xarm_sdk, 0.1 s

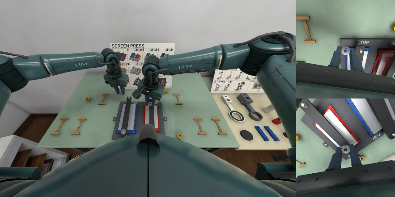R 416 -11 118, 0 0 -100, 47 88 1, 22. L 501 159 106, 0 0 -100, -23 -97 0, 23. Base. Head 0 50. Camera 106 0 522, 64 0 -77, 0 -100 0
right.set_servo_cartesian([415.6, -11.2, 117.6, 179.7, 0.1, 151.9])
right.set_gripper_position(167)
left.set_servo_cartesian([501.3, 159.3, 106.5, -179.8, 0.2, -13.2])
left.set_gripper_position(174)
base.move(0.0, 0.0, 0.0)
head.move(0.0, 50.1)

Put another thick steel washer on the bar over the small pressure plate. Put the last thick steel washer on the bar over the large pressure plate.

right.set_servo_cartesian([363.7, -14.2, 113.6, 179.9, -0.3, 151.4])
right.set_gripper_position(129)
left.set_servo_cartesian([492.3, 127.4, 111.5, -180.3, 0.1, -14.7])
left.set_gripper_position(129)
base.move(0.0, 0.2, 0.0)
head.move(-0.1, 50.0)
